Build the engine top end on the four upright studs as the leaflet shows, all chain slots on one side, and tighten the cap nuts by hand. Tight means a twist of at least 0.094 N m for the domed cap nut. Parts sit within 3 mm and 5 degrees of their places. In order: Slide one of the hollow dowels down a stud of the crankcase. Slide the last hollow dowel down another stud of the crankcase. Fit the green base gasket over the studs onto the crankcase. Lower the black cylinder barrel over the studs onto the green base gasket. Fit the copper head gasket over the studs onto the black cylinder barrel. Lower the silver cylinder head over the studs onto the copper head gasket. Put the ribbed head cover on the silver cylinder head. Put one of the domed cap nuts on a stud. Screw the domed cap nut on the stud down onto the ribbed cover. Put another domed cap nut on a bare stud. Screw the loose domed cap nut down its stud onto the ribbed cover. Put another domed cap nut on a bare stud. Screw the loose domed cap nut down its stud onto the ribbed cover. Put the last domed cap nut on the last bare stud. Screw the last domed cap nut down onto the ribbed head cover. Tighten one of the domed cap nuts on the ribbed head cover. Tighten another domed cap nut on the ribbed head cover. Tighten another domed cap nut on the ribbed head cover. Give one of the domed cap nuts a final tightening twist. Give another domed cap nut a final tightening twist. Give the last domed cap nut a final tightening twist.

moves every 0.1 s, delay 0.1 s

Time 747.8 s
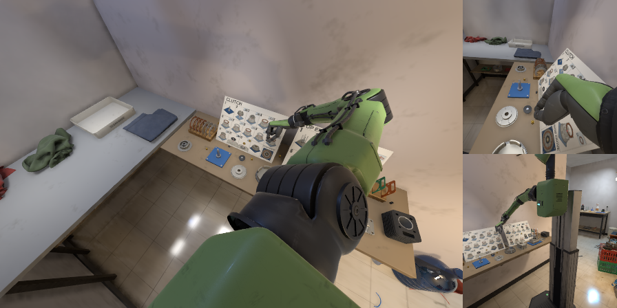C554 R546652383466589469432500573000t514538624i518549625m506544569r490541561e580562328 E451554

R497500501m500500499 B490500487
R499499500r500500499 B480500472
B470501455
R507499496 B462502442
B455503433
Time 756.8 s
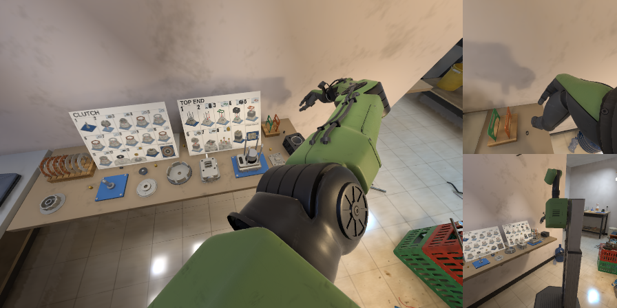C554 R590628419453588508527506596018t515524624i515570625m507543574r490540566e578559330 E451554

R500522500e500522500
R501524500e500523500
R501524501e500523500
R500523501e500523500
R500523501e500522500
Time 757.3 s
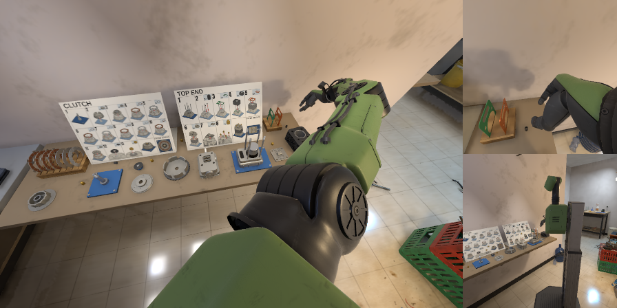C554 R590628419453588508527506596018t515524624i515570625m507543574r490540566e578559330 E451554

R500523501e500523500
R500523500e500522500
R500523500e500523500
R500522501e500522500
R500523501e500522500
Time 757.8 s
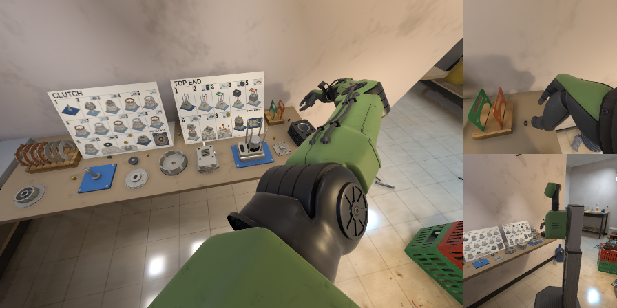C554 R590628419453588508527506596018t515524624i515570625m507543574r490540566e578559331 E451554

R500521500e500522500
R501518500e499521501
R501514500e499517501
R500509500e500511500
R499504500e500505500
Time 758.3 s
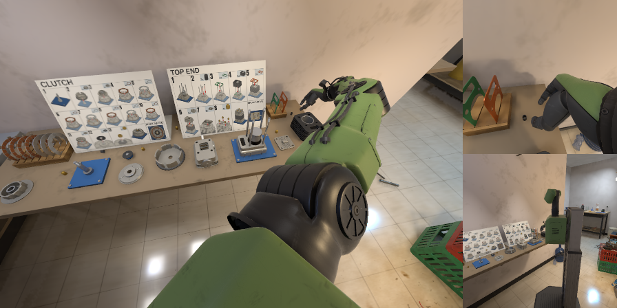C554 R590627419453588507527506596018t515524624i515570625m507543574r490540566e578559331 E451554

hold
hold
hold
R492510500502498499500
R484519500504496497500
R483520501
